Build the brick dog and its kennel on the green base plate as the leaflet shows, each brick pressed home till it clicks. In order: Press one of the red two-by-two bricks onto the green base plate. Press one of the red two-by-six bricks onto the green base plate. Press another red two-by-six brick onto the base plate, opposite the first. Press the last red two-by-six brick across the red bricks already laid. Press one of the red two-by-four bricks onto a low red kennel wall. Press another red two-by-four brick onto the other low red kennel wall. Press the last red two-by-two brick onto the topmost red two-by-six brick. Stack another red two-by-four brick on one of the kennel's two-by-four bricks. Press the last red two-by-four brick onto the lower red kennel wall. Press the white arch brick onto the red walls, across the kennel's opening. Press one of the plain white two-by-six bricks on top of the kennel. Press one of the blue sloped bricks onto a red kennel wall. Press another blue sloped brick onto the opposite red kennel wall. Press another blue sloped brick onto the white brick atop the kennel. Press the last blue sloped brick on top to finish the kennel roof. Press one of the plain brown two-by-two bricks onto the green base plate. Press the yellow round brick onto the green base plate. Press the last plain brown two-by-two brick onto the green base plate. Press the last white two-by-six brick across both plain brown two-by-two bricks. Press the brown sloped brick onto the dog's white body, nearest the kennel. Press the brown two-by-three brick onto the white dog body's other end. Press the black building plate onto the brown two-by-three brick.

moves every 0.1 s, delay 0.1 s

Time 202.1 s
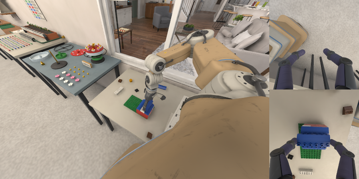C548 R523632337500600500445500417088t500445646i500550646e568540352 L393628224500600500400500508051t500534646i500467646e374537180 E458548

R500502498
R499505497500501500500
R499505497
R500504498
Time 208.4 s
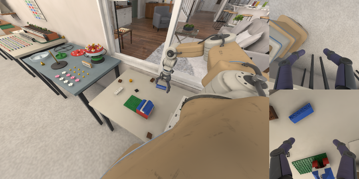C548 R556637382499600498556499417109t500437646i500562647e583541346 L393629224500600500400500508051t500534646i500467646e373537180 E458548

R513509535501475500500
R510510526502480499500
R507509519502484499500
R503505510501490500500
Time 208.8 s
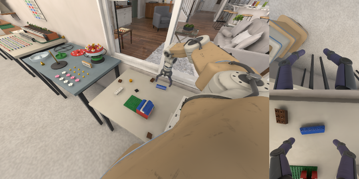C548 R564643400500600499586499449109t500437646i500563647e568546351 L393629223500600499400500508051t500534646i500467646e374537180 E458548

hold
hold
hold
hold
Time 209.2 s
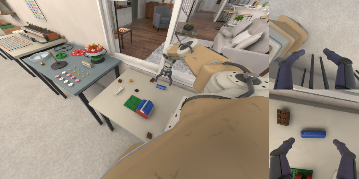C548 R565644403500600499590500457109t500437646i500563647e564549352 L393629223500600499400500508051t500534646i500467646e374537180 E458548

hold
R499498497
hold
hold
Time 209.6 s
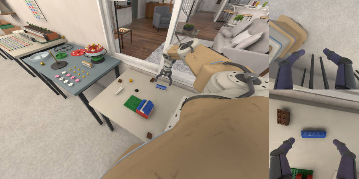C548 R565644403500600499590500457109t500437646i500563647e564549352 L393629223500600499400500508051t500534646i500467646e374537180 E458548

hold
R499506498
R499515497501499500500
R499520498
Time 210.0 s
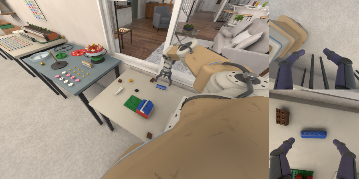C548 R564647402500600499590500457109t500437646i500563647e563550352 L393629223500600499400500508051t500534646i500467646e373537180 E458548

R499520498500498500500
R499517498
R499512499t500505500i500495500
R500506499
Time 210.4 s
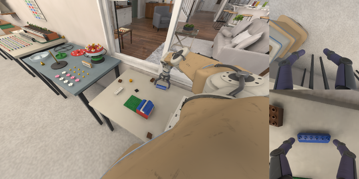C548 R564655402500600499591499459109t500437646i500563647e559558351 L393629223500600499400500508051t500534646i500467646e374537180 E458548

Rt500505500
Ri500495500
Ri500495500
Rt500502500i500495500
Rt500503500i500495500
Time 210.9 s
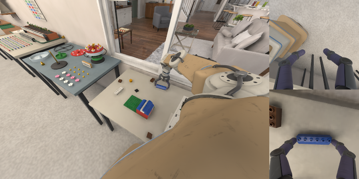C548 R564657402500600499591500459096t500442646i500556647e558561350 L393629223500600499400500508051t500534646i500467646e374537180 E458548

Rt500503500i500495500
Rt500504500i500491500
Rt500518500i500472498
Rt500531498i500455492
Rt500536496i500450489
R500496498t500538495i500449487
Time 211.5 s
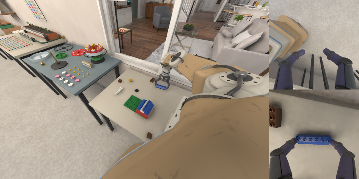C548 R564657402500600500591500459090t500444646i500551646e558561350 L393629223500600499400500508051t500534646i500467646e374537180 E458548

R500488498t500538495i500449487
R500477498501501500500i500448487
R500466497500508500500
R499458496500516500500
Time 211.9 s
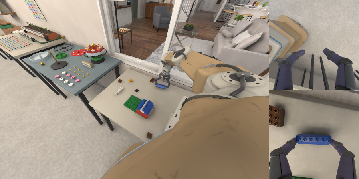C548 R564652402500600500591500458088t500446646i500551646e561555351 L393629223500600499400500508051t500534646i500467646e374537180 E458548

R494450491500524500500
R488449482499529500500
R478460468498531500500
R469474457499531500500
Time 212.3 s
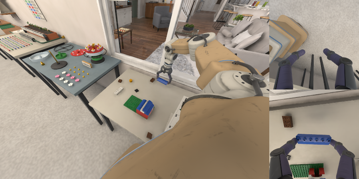C548 R561633399500600501572501431088t500446646i500551646e574541350 L393629223500600499400500508051t500534646i500467646e373537180 E458548

R464486452499532500500
R462495450499532500500
R461499448498532500500e498500501
R462500448498533501500e492497504
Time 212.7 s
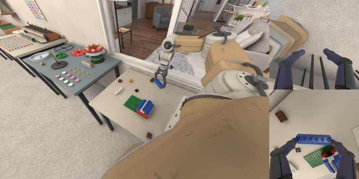C548 R546626380501600502533501405088t500446646i500551646e583539346 L393629224500600499400500508051t500534646i500467646e373537180 E458548

R462500449499533501500e484496508
R462499449498532501500
R464500451498530501500
R470501457498526500500
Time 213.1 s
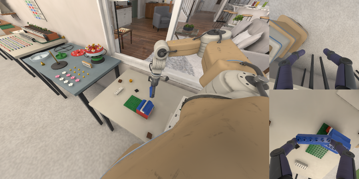C548 R529626359500600502484502401088t500446646i500551646e577538349 L393629224500600500400500508051t500534646i500467646e373537180 E458548

R474501464498522500500e467489509 Le499500501
R479502470498518500500e467484507
R487504480499514500500e479493505
R493506487499510501500e488501502
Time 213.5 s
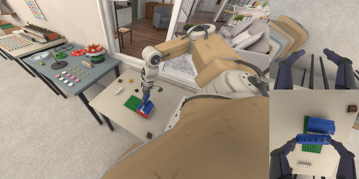C548 R518627343501600501452501412088t500446646i500551646e564535353 L393629224500600499400500508051t500534646i500467646e374537180 E458548

R497504493e494502501
Re497502500
hold
hold
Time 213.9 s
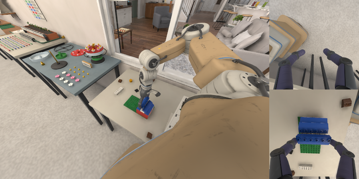C548 R516629340500600500445500417088t500446646i500551646e561535353 L393629224500600500400500508051t500534646i500467646e374537180 E458548

hold
hold
R501499500
R502499501
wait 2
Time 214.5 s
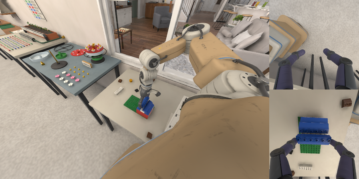C548 R516629340500600500445500417088t500446646i500551646e561535353 L393629224500600500400500508051t500534646i500467646e374537180 E458548

hold
R499505500501501499500
R499511500
R500511499
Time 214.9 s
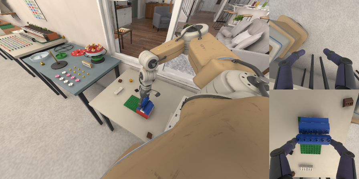C548 R516630341501600500444501417088t500446646i500551646e560536353 L393629224500600500400500508051t500534646i500467646e374537180 E458548

R502509498
R502506499
R501504499
R500503499
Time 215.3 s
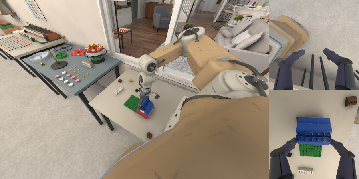C548 R516635340501600500444501417088t500446646i500551646e559538354 L393629224500600500400500508051t500534646i500467646e374537180 E458548

R500502499
hold
hold
R501500499
R502500499
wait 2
R502500498
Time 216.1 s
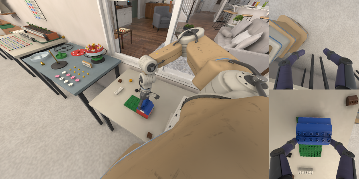C548 R516635340501600501444501417088t500446646i500551646e560539354 L393629224500600500400500508051t500534646i500467646e374537180 E458548

hold
hold
hold
R503500498
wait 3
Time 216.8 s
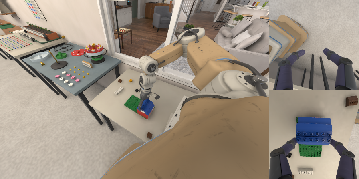C548 R517635340501600501444501417088t500446646i500551646e560539354 L393629224500600500400500508051t500534646i500467646e374537180 E458548

R502503499
R502504499t500528498i500460493
R502501499t500510500i500486500
R502498499t500499500i500501500
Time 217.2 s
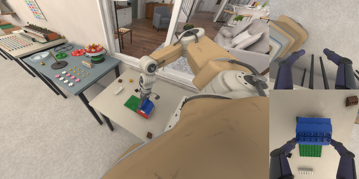C548 R517635340501600501444501417089t500445646i500551646e560539354 L393629224500600500400500508051t500534646i500467646e374537180 E458548

R502497499t500497500i500503500
R501495499t500495500i500504500
R500485500t500493500i500508501
R499476502t500496500
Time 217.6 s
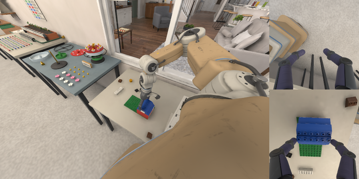C548 R517634340501600500444501417097t500441646i500555646e560539353 L393629223500600499400500508051t500534646i500467646e374537180 E458548

R499482501t500499500i500503500
Rt500502500
hold
Rt500509500i500495500
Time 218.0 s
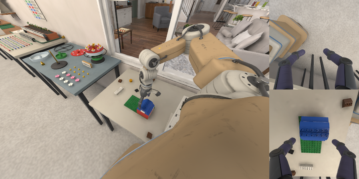C548 R516628341501600501444501417103t500439646i500559647e561535353 L393629224500600500400500508051t500534646i500467646e374537180 E458548

Rt500512500i500488500
Ri500488500
Rt500506500i500488500
Rt500504500i500488500
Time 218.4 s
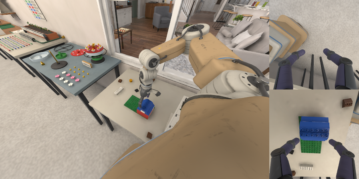C548 R516628341501600500444501417081t500451646i500549647e561535353 L393629224500600500400500508051t500534646i500467646e374537180 E458548

Rt500504500i500488500
Rt500506500i500488500
Rt500508500i500495500
Rt500509500i500495500
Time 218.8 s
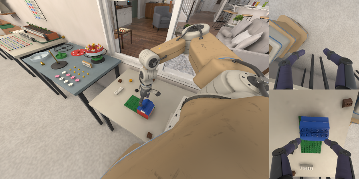C548 R516628341501600500444501417063t500456646i500536647e561535353 L393629224500600500400500508051t500534646i500467646e374537180 E458548

Rt500502500i500495499
Rt500511498i500479495
Rt500505500i500499500
hold
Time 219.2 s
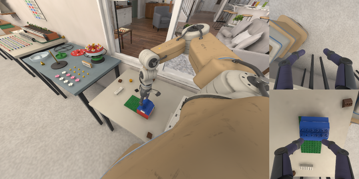C548 R516628341501600500444501417042t500466645i500524645e561535353 L393629224500600500400500508051t500534646i500467646e374537180 E458548

hold
R500500500
R500504500
R501508499
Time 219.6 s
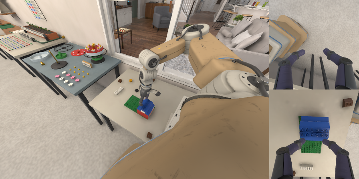C548 R516628341501600501444501417047t500467646i500531646e561535353 L393629224500600500400500508051t500534646i500467646e374537180 E458548

R501511499
R501511499
R502510499
R502513499
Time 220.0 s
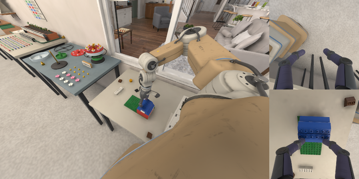C548 R516632341501600501444501417048t500466646i500531645e560538354 L393629224500600500400500508051t500534646i500467646e374537180 E458548

R502513499t500503500i500498501
Rt500507499i500493500
Rt500512499i500486499
Rt500514498i500483498
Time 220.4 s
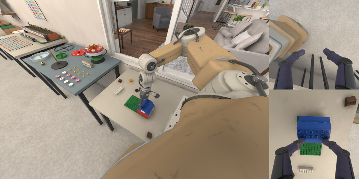C548 R516633341501600501444502417048t500466645i500530644e560538354 L393629224501600500400501508051t500534646i500467646e374537181 E458548

R502509499t500514498i500484498
R501502497t500508499i500496500
R499494496t500499501i500510503e502495500
R500485498t500491502i500518504e505490499
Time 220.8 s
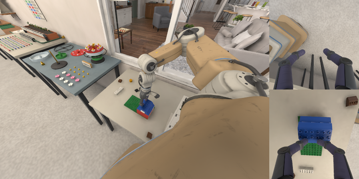C548 R516633341502600501444502417023t500476644i500516643e559538354 L393629224500600499400501508051t500534646i500467646e374537180 E458548

R503480498t500490502i500516503e508487499
R514482496
R524487494
R530494493
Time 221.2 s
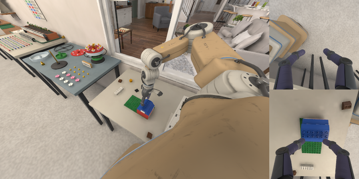C548 R520626340501600501444501417050t500466646i500533646e563534353 L393629224500600500400500508051t500534646i500467646e374537180 E458548

R532500493
R526504494
R520506495
R510504497
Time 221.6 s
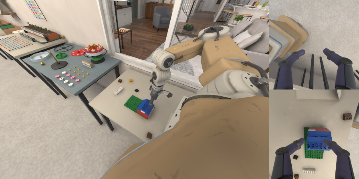C548 R531627337501600501444501417051t500466646i500533646e576536349 L393629224500600500400500508051t500534646i500467646e373537180 E458548

hold
hold
hold
R501499499
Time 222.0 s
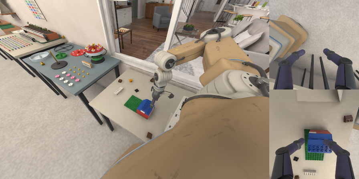C548 R533628337501600500444501417051t500466646i500533646e579537348 L393629224500600499400500508051t500534646i500467646e374537180 E458548

B502503495
B505509484
B508516473
B511522462
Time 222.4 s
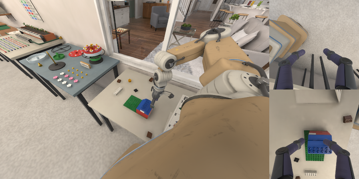C548 R533628337501600500444501417051t500466646i500533646e578537348 L392629224500600499400500508051t500534646i500467646e373537180 E458548

B514527452
B517532443
B520537434
B522539430
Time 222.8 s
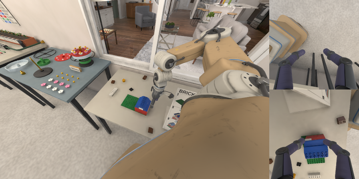C548 R533628337501600500444501417051t500466646i500533646e577537351 L392629224500600499400500508051t500534646i500467646e376537178 E458548

B523541425
B524543423
B524543424
B524542425
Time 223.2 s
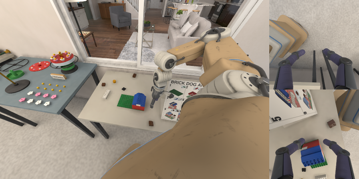C548 R533628337501600500444501417051t500466646i500533646e578537352 L393629224500600499400500508051t500534646i500467646e377537178 E458548

B523541426
B521538432
B520535438
B517530446
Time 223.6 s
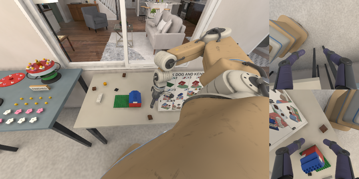C548 R533628337501600501444501417051t500466646i500533646e578537351 L393629224501600499400501508051t500534646i500467646e377537178 E458548

B513525454
B510520464
B507514477
B504507488
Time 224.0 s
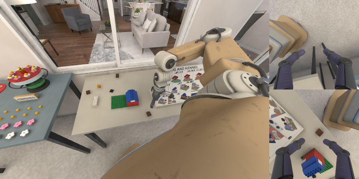C548 R533628337501600501444501417051t500466646i500533646e579537349 L393629224500600500400501508051t500534646i500467646e375537179 E458548

hold
hold
hold
hold
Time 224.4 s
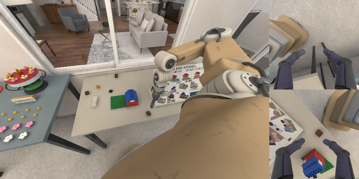C548 R533628337501600500444501417051t500466646i500533646e579537348 L393629224500600499400500508051t500534646i500467646e374537180 E458548

R501499499t500501500i500499500
R509500499500498500500t500503500i500496500
R520502500500495500500t500509498i500486497
R530503501500493500500t500504499i500495499
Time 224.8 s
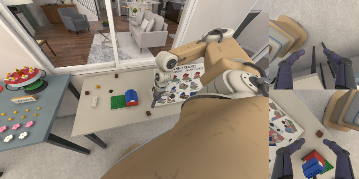C548 R536628337501600500446501416048t500467646i500532646e581537348 L393629224500600499400501508051t500534646i500467646e374537180 E458548

R537504501500492500500t500510498i500486497
R544505502500490500500t500497502i500506502
R551507502500488500500
R555508502501486500500e545507451
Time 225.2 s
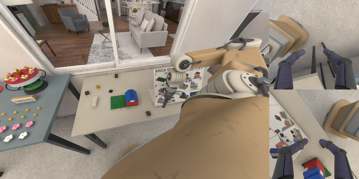C548 R550631338501600500456500410030t500475645i500522645e598541336 L393629224500600500400500508051t500534646i500467646e373537180 E458548

R557508503501486500500t500497500e537496452
R559506506500486500500e527487458
R559505509501485499500e519486464
R557505510501485499500e514491470
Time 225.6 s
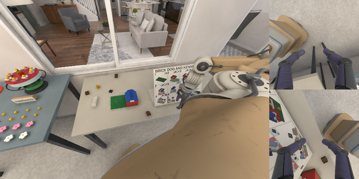C548 R578635340500600499478499402045t500468646i500530647e615541315 L392629224500600500400500508051t500534646i500467646e373537180 E458548

R556505511501486500500
R556505512501486500500
R557505513501485500500
R555505514500486499500
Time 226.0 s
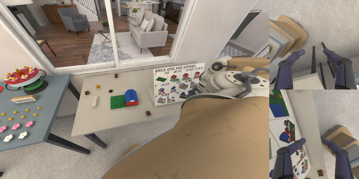C548 R604637346499600500499500400045t500468646i500530647e619537305 L392629224500600499400500508051t500534646i500467646e373537180 E458548

R554505514500486499500e497501510
R553505514501486499500e495503514
R549505513501487500500e493505519
R543505510500489499500
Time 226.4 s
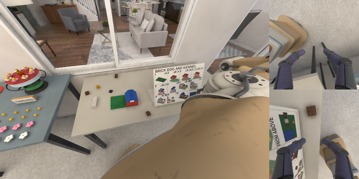C548 R627641352499600500520500402045t500468646i500530647e618537309 L392629224500600500400500508051t500534646i500467646e373537181 E458548

R535505509501491499500
R526507506501493499500
R518507504501494499500
R510504502
